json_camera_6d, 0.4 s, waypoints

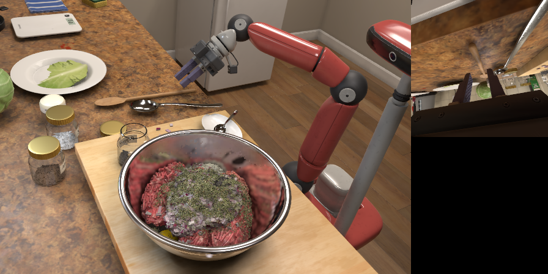R -68 -168 1184, -76 64 11, 40 59 -70, 32. Camera 1555, 10 -79 -61
{"arm": {"position": [-0.068, -0.168, 1.184], "rotation": [0.512, 0.486, 0.708, 0.402, 0.593, -0.698], "gripper": 0.032}}

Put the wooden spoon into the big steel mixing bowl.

{"arm": {"position": [-0.082, -0.140, 1.200], "rotation": [0.473, 0.519, 0.712, 0.402, 0.592, -0.699], "gripper": 0.032}}
